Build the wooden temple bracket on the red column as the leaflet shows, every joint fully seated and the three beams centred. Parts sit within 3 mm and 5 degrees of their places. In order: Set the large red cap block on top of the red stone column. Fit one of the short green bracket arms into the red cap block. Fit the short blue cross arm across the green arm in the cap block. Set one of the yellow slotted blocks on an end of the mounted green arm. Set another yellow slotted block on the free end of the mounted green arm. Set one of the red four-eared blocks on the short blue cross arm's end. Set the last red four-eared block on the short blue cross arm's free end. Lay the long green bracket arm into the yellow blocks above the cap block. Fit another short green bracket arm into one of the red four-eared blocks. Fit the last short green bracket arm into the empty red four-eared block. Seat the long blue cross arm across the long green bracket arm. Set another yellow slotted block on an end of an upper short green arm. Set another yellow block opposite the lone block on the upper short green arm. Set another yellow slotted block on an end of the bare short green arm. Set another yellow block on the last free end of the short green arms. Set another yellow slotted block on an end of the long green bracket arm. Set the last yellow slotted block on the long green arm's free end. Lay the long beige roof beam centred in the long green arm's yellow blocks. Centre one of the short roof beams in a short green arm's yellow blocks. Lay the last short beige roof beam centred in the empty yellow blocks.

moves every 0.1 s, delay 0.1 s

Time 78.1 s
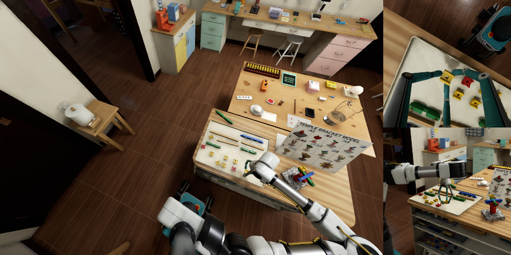C561 R595734289500600500409500541030t500480698i519510699m480510699e630645205

R560468486500515500500m507499498
R565465485500516500500e498497462
R567465484500517500500e496497469
R568464484500517500500e497496473
R568464484500516500500
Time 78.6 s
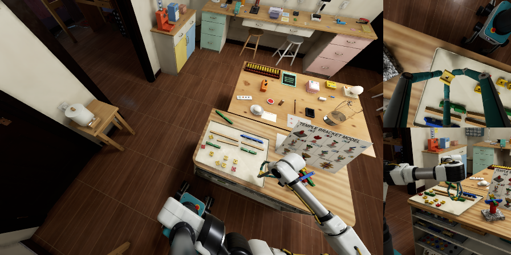C561 R615724285499600500417499556030t500480698i520510699m481510699e629644194

R568465484499516500500
R567465484499516500500
R568468484499517500500t500501500
R569474483500517499500
R571481483500518499500e499497502
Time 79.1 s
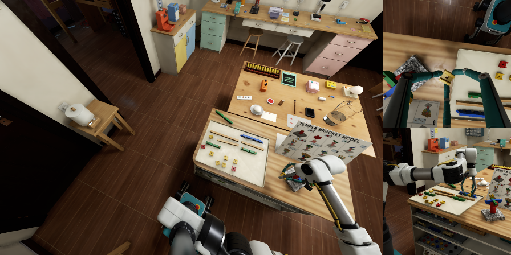C561 R644710278498600500433499574030t500480698i520510699m481510699e628643188

R573489482500518499500e501496507
R574494483500518500500e501495512
R573498483500518500500
R566502484500516499500
R553509487500513499500
